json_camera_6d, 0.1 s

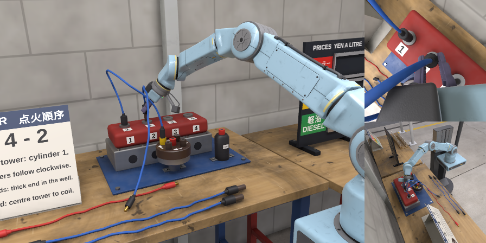R -135 -46 1155, -60 70 39, 26 -29 92, 22. Base. Camera 489, -4 -96 -29
{"arm": {"position": [-0.135, -0.046, 1.155], "rotation": [-0.759, -0.651, 0.006, 0.259, -0.293, 0.920], "gripper": 0.022}, "base": [0.000, 0.000, 0.000]}

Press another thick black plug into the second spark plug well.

{"arm": {"position": [-0.135, -0.041, 1.157], "rotation": [-0.760, -0.650, 0.007, 0.259, -0.293, 0.921], "gripper": 0.000}, "base": [0.000, 0.000, 0.000]}
